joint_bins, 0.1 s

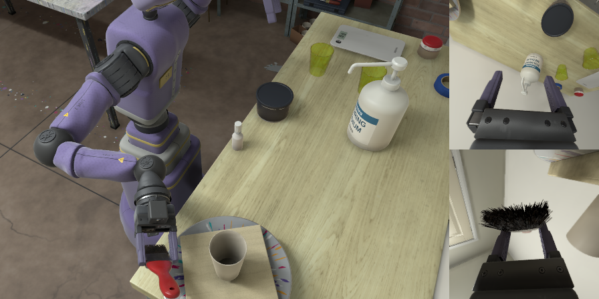R joints 136 95 -125 109 4 -69 68, 399 -516 162, 59 -80 -9, 76 59 -29, 45. L joints 151 15 -89 62 117 -102 68, 388 22 338, 38 -17 -91, -18 95 -26, 68. Torso joints 230. Camera 626 -724 801, -27 57 -77, 90 43 0

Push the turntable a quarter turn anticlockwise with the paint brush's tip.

128 128 128 128 128 128 128 134 128 128 128 128 128 128 128 255 128
